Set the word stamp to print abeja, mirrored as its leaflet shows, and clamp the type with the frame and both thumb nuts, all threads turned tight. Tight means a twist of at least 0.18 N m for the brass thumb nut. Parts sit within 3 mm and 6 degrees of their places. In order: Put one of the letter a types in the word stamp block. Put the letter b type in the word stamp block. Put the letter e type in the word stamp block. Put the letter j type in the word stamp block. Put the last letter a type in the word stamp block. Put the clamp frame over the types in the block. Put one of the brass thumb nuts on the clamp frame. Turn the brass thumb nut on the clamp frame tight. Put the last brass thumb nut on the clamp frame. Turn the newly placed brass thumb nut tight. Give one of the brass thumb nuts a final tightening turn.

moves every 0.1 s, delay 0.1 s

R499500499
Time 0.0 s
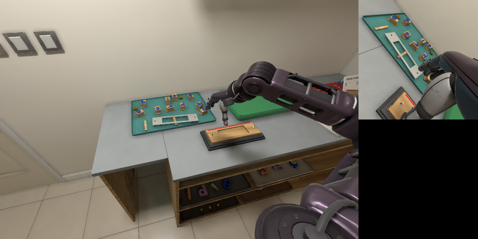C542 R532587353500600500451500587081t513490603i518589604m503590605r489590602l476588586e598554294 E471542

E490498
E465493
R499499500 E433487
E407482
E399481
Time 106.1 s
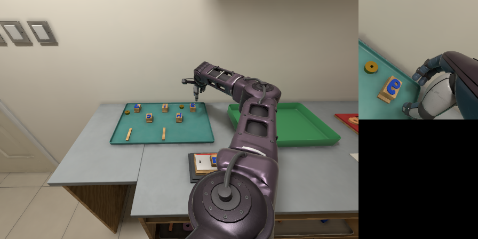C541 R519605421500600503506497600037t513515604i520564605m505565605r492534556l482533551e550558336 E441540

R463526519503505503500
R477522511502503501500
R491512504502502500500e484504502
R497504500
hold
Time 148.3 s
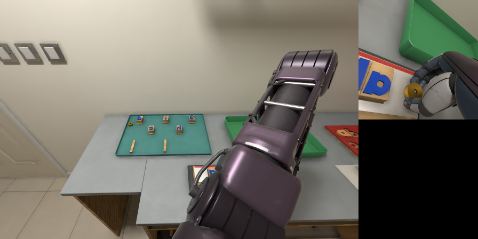C541 R577642333498600497543504590020t514523604i521555605m505556605r491536547l482535543e562533324 E441540

hold
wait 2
Rt500508498i499496499m500495499
Rt500501500i500499500m500499500
Rt500498500i500502500m500502500
Rt500496500i500504500m500504500
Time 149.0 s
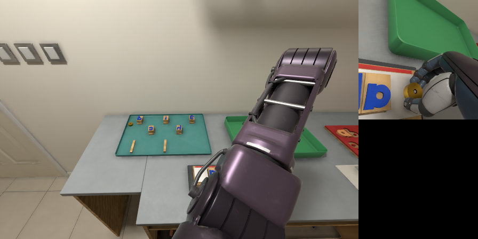C541 R577642333497600497556504583023t514522604i521556606m506557606r491536547l482535543e561532324 E441540

Rt500491500i500510500m500509500r500500501l500500501
Rt499492500i499510500r501497503l501498504
Rt499495500i499505500m500504500r500499504l500499503
Rr500499503l501499504
Rr500500505l500499503
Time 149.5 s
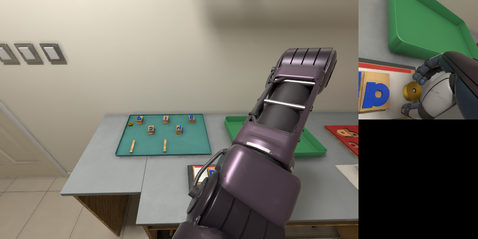C541 R577642333497600496556505583040t513513604i520567606m506566606r492534550l482534546e561532324 E441540

hold
R499496500r500500504l500499502
R499491500r500500502
R499484500
R499478499e492480495
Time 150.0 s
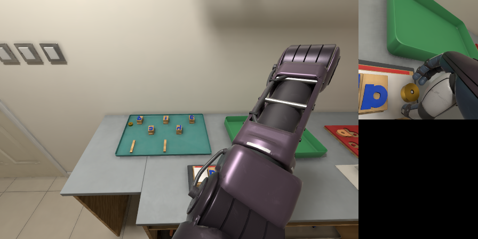C541 R577639333497600496555504583040t513513604i520566606m506566606r492534555l482532550e561530323 E441540

R498480499e491482497
R498489499e494491499
hold
hold
hold
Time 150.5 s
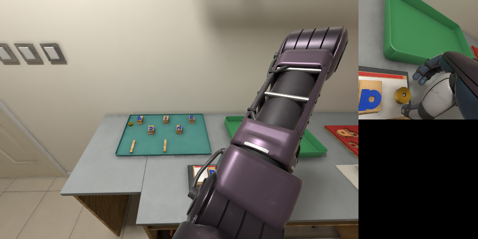C541 R577633333497600496555505583040t513513604i520566606m506566606r492534556l482532550e558524322 E441540

R499499500 B501500500
B507504504
B518510510
B531516517
B541522522
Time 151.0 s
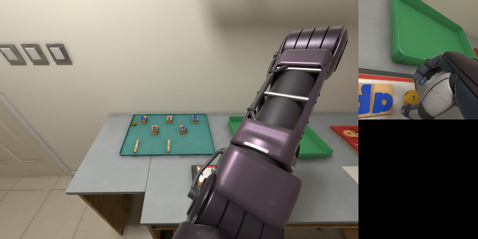C541 R576633333497600496555505583040t513513604i520566606m506566606r492534556l482532550e558524322 E441540

B548526526
B551528529
B552529529
B548527526
B540522522
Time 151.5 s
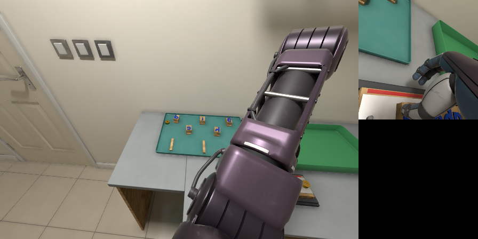C541 R577633333497600496555504583040t513513604i520566606m506566606r492534556l482532550e563523321 E441540

B530516517
B519510511
hold
hold
B500500500
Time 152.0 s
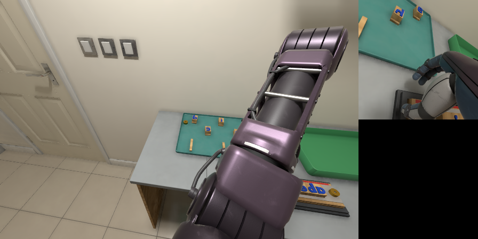C541 R578633333498600496556504583040t513513604i520566606m506566606r492534556l482532550e559524322 E441540

E488509
E466527
E445545
E439550
E455537
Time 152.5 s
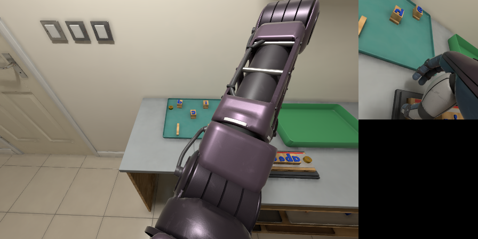C548 R561631345498600496542504591040t513513604i520566606m506566606r492534556l482532550e544521331 E432547

hold
hold
hold
hold
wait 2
R512494514e496498500
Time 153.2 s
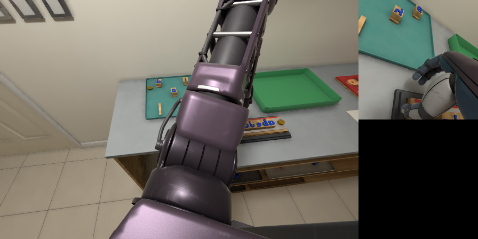C553 R546629352498600496531504595040t513513604i520566606m506566606r492534556l482532550e531519336 E426553

R523489530499499500500e500494497
R527484545497499501500
R523481554495499502500
R514480560494498502500
R505481563493497502500
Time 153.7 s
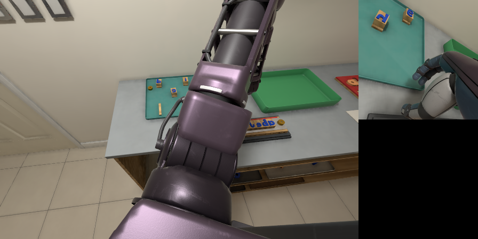C553 R556624369496600492529509595040t513513604i520566606m506566606r492534556l482532550e535516333 E426553

R494483564492497501500
R486484563492497501500e517537507
R473488559494497501500
R463491555496495501500
R456494549498495500500
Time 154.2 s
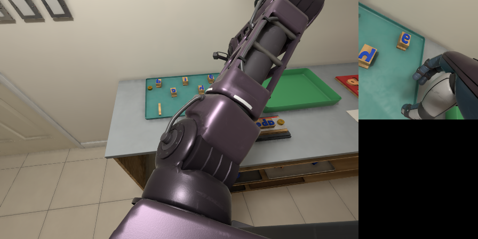C553 R552616401494597478524523594040t513513604i520566606m506566606r492534556l482532550e546529333 E426553

R452497544501494500500
R448500537504494499500
R445503531505494499500
R443506524506494499500
R440509519508494499500
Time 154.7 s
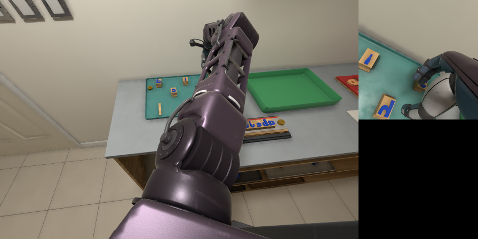C553 R528615422497598478514522597040t513513604i520566606m506566606r492534556l482532550e530546344 E426553

R438511513509495499500
R435513507509495499500
R434514501508495500500
R435516497508495500500
R437518491507495500500
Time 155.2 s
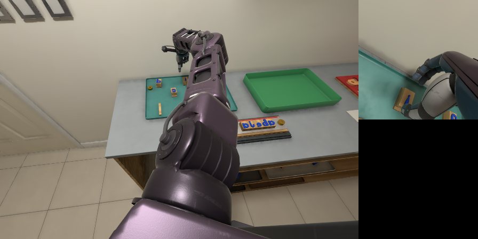C553 R496621429500600491505509599040t513513604i520566606m506566606r492534556l482532550e519557348 E426553

R437519487505495500500
R439520482504496500500
R441521480503497500500
R454517481502498500500
R469512485
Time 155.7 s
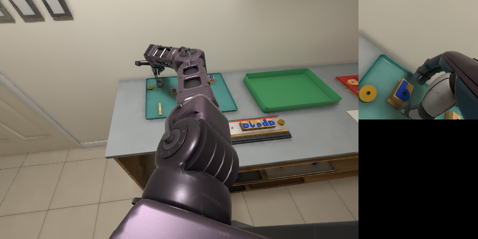C553 R465631423500600499498501600040t513513604i520566606m506566606r492534556l482532550e506568348 E426553

R485506491
R495502496
hold
hold
hold
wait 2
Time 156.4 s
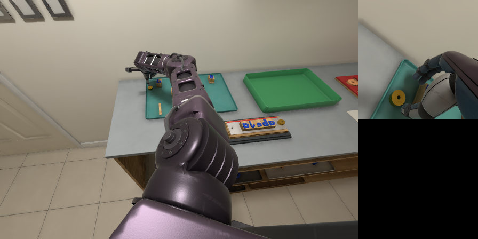C553 R457635419500600500497500600040t513513604i520566606m506566606r492534556l482532550e502571347 E426553

R501499498
hold
hold
hold
R499509499
R499520499
